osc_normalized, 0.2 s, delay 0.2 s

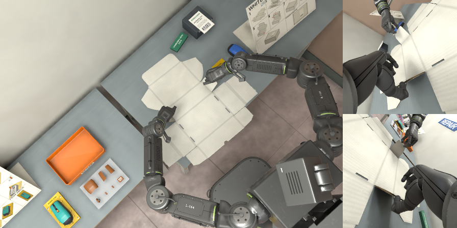R 601 -130 66, 25 11 -96, 22 96 16, 24, tips 11 14 90, 13 65 91, 5 37 63, -8 34 55, -18 33 50. L 600 137 67, 25 -11 -96, -22 96 -16, 25, tips 11 -13 90, 13 -65 91, 5 -37 63, -8 -34 56, -18 -33 50. Base. Camera 213 311 1540, 25 -12 -96, -63 -77 -7

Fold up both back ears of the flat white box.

[0.019, 0.129, -0.110, 0.002, 0.008, -0.153, 0.47, 0.008, -0.009, 0.004, 0.000, 0.000, 0.000, 0.000, 0.000, 0.000, 0.000, 0.000, 0.000, 0.000, 0.000, 0.000, 0.021, -0.124, -0.113, 0.005, 0.004, 0.153, 0.48, 0.007, 0.007, 0.004, 0.000, 0.000, 0.000, 0.000, 0.000, 0.000, 0.000, 0.000, 0.000, 0.000, 0.000, 0.000, 0.000, 0.000, 0.000]
